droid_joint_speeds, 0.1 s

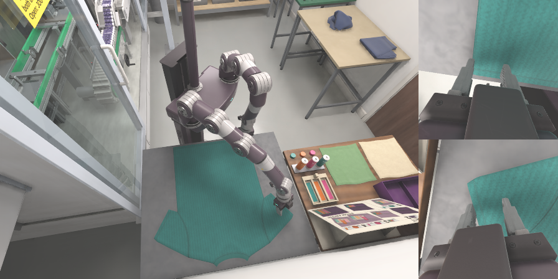R joints 3 93 3 29 -9 35 21, 691 -245 174, 34 -10 -94, -31 -95 0, 50. L joints -36 60 12 119 0 -11 -10, 296 21 170, 0 0 -100, -72 -69 0, 50. Torso joints 853. Base. Camera 512 -666 1302, -30 42 -85, 82 57 -1

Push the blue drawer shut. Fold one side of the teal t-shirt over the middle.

[-0.01, 0.16, -0.02, -0.11, -0.07, -0.06, 0.06, 0.47, -0.03, 0.13, 0.05, -0.09, 0.01, -0.09, 0.02, 0.47, 0.001, 0.000, 0.000, 0.00]
